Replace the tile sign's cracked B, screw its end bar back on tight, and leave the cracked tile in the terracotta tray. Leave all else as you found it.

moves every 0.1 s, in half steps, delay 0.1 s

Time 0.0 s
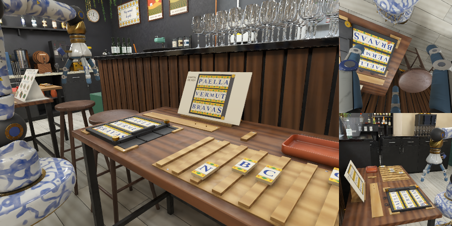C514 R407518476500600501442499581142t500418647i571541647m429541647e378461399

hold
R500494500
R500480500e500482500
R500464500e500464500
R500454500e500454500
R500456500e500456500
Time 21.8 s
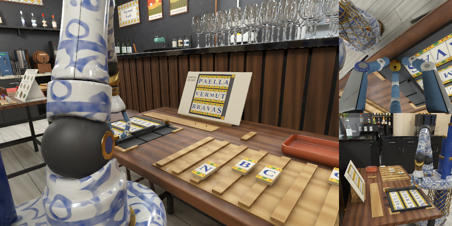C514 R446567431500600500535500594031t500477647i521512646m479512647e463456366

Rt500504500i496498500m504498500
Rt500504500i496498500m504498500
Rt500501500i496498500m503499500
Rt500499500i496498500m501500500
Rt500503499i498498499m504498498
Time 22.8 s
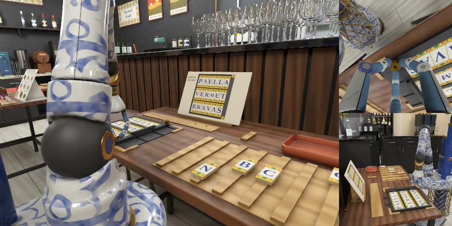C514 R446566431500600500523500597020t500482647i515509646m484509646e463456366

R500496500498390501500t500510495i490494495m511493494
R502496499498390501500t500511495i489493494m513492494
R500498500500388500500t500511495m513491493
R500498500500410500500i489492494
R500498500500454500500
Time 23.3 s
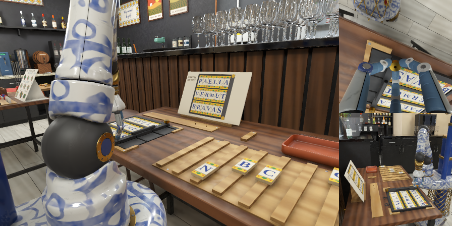C514 R446566431500600500427500569019t500482646i515509646m485509646e467457366

hold
Rt500510496i490493495m510492495
Rt500508497i493495496m508493496
R500492500
R502478499
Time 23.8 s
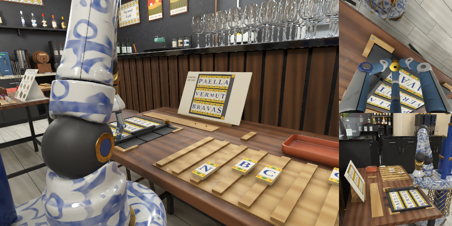C514 R446566431500600500424500564020t500482647i515509646m484509647e468457366

R517472495500510500500
R540480488500526500500
R562492479500542500500
R583500470500556500500
R592504467500562500500
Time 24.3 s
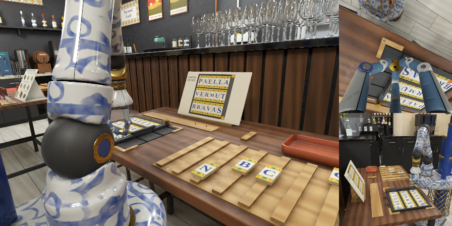C514 R456561427500600501440499580020t500482647i515509646m484509647e468455360

R594506467500562500500
R594506467499562498500
R594506467499564498500
R592506467499564498500t500510496i492493496m510492495
R589508469500564500500t500509496i494494497m508493496
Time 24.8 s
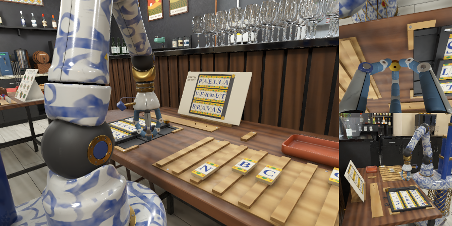C514 R484563418500600501499499600020t500482647i515509646m484509647e470453353

R576516475500552500500t500510496i492493496m510492495
R551530482499532498500t500511495i491493495m511491494
R527538492t500510496i492494496m509492495
R510532497499502498500t500511495i491493495m511491494
R502522499t500512494i489492494m512491493
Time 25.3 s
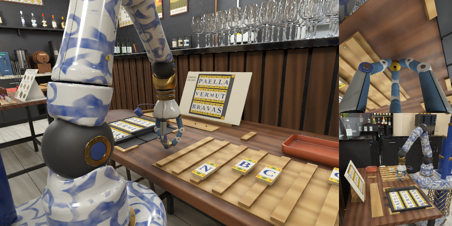C514 R496570414500600500525500597020t500482647i515508646m484509647e474454354

R499514498500500500500t500511495i491493495m510492494
R500510500t500509496i494494496m508493495
Ri494494497m508493496
Ri493494496m508492495
Rt500511495i491493495m510492494
Rt500512495i490492495m511491494
Rt500506497i495496497m506495497
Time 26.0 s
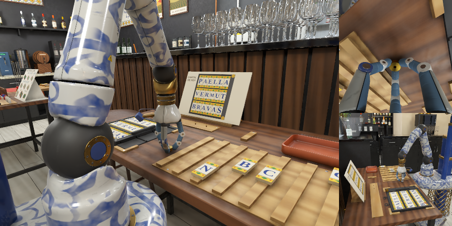C514 R496573414500600500525500597019t500482647i515508646m484508646e476455357

Rt500499500i500500501m500500501
Ri501501500m499501500
Rt500499500i502501500m498501500
Rt500498500
Rt500497500i503501500m498501500
Rt500494500i505503500m495503500
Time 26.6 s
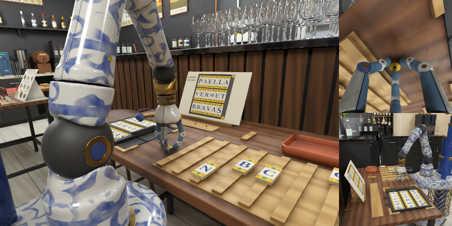C514 R496573414500600500525500597025t500479647i517510646m482510647e476455357

hold
Rt500497500
Ri502501501
hold
Ri501501500
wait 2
R500478500
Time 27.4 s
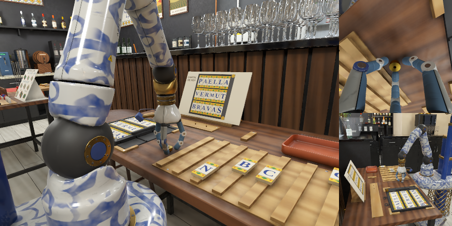C514 R496573414500600500525500597036t500473647i523513646m477513647e476455357

R501458502500502500500
R498446515500508500500
R498448534500518500500
R498462568500536500500
R496480595500554500500
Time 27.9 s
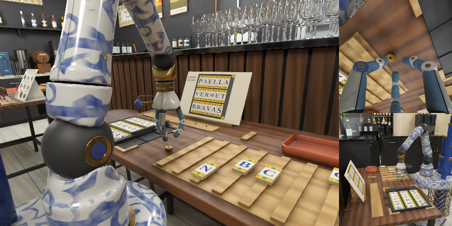C514 R495562419500600500534499594036t500473647i523513646m477513647e473453354

R495492612500562500500
R495494612502564499500
R495492612502562499500
R494492615502564499500
R493494613502562499500
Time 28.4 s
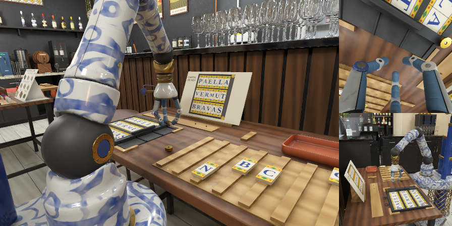C514 R494559447500600499578501562036t500473647i523513646m477513647e478462373

R493494613504562499500
R496494608504560499500
R496494597503554497500
R497506566501536497500
R498516534502518499500
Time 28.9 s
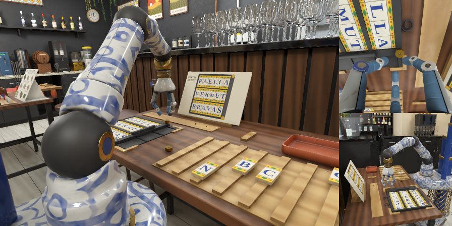C514 R493557474500600499599500515036t500473647i523513646m477513647e477479394

R500512513
R501504504502502499500
hold
hold
R500500500
hold
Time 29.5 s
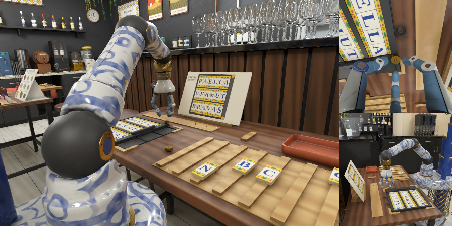C514 R493560477500600500599500510036t500473647i523513646m477513647e476484398

hold
R502520499
R504538499
R504542499
R502532499
R499518498
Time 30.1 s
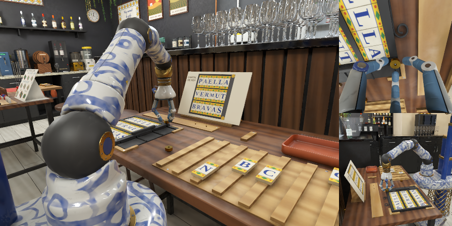C514 R493567477500600500599500510036t500473647i523513646m477513647e477485399

R500506500
hold
R500500500
Rt500503500i498499500m503499500
Rt500506500i496498500m505498500
Rm505497500
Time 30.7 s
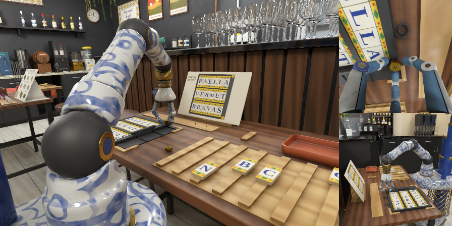C514 R493568477500600500599500510034t500475647i522513646m479512647e477486399

Rt500506500i496498500m505497500
Rt500506500i496498500m505497500
Rt500501500i496498501m505497500
Ri496498500m501500499
Rt500502499i500499500m502498499
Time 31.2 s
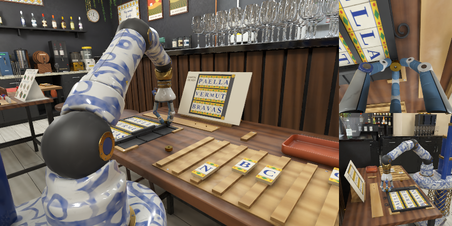C514 R493568477500600500599500510021t500481647i516509647m484509647e477486399

Rt500508497i495497497m507496496
Rt500511496i491495495m512493495
R500500500500496500500
R500498500500470500500m511494495
R500498500500440500500t500510496i490494495m512493494
R500500500500426500500t500509496i492494495m511494494
R502500499500424500500t500509496i491493495m513494494
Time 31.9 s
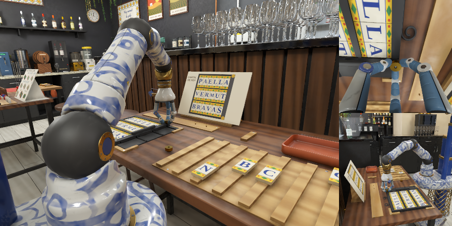C514 R493568477501600500593499538020t500482647i515510646m484508647e478485399

R501500502499424503500t500510495i490492494m514494493
R501498502499422503500t500511495i488491494m515493493
R500500500500422500500t500512495i488491493m516493492
R500500500500428500500m515493492
R500498500500454500500
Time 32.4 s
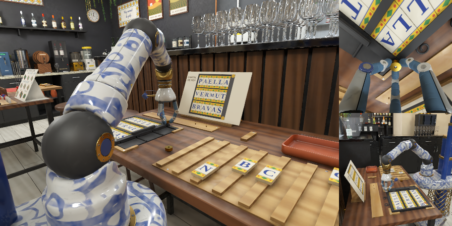C514 R493568477501600500547499588019t500482647i516509646m485508647e481486398

hold
Rt500511495i489493494m513494493
Rt500509496i491494495m511496495
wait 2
R496498499t500504498i495497498m506497498
R489498497t500501500i499500500m500499500
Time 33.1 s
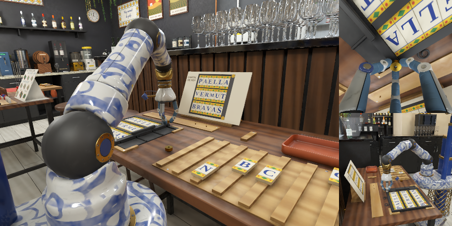C514 R493568477500600500535500594020t500482647i516509646m485509647e482486398

R486498496t500499500i501500500m499500500
R485498498t500498500i502500500m500500499
R483498507t500497500i503501500m501499499
R479500515t500496500i503502500m502499498
R473500515t500493500i506503500m500502497
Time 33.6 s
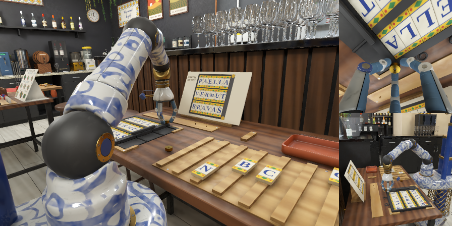C514 R490568478501600500535499594031t500479647i518511646m474512649e481486399

R469500508i504502500m503501496
R466500498m506499496
R467500489m509496496
R473500479m509492496
R485498471m508491497
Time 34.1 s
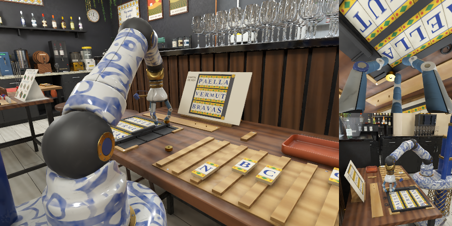C514 R483568478501600501534499594040t500473647i522513646m477521646e478485399

R501498468m504491499
R515500472m500493501
R524502484m497495502
R531502491m493496503
R532502503m491499503
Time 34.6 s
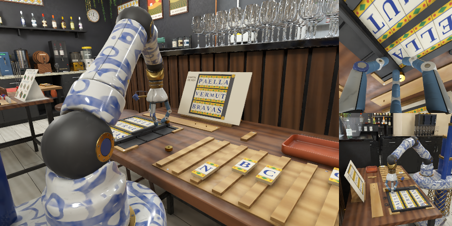C514 R485567472501600501535499594030t500474647i522513646m485508643e479480394

R531500511m490503504
R519500519m492504503
R510498524m495504502
R498500526
R488500523m501502500
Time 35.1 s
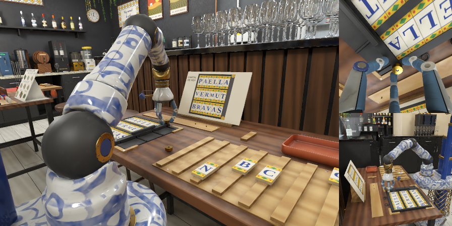C514 R491567476500600500535500594038t500473647i522513646m473510648e481484397

R478500515m503502499
R473500508m505501498
R466500500m509500498
R465500488m512498497
R472500477m514494496
